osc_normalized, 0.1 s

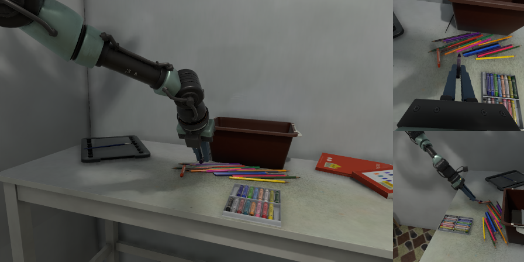R 364 278 939, 45 47 -76, 72 -70 0, 9. Camera 27 -298 1154, 47 86 -21, 88 -47 4

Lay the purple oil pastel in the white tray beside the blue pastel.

[0.036, -0.130, -0.016, -0.013, 0.001, -0.009, 0.83]
